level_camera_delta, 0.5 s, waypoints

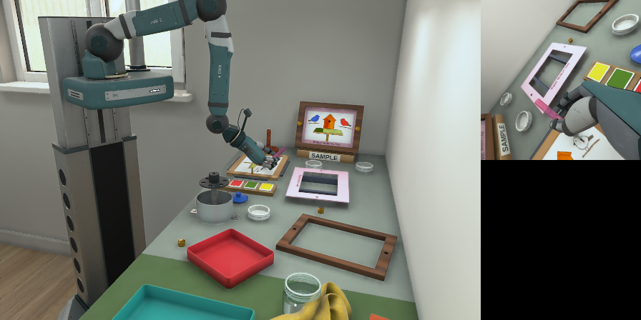R 119 436 1258, 72 36 59, 31 60 -74, 10, tips 15 34 125, 24 58 125, 6 59 125. Base. Camera 507, 0 34 94, 100 0 0

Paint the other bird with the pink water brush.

R508502507500499500490t500506499i500498499m500498499 B500500500
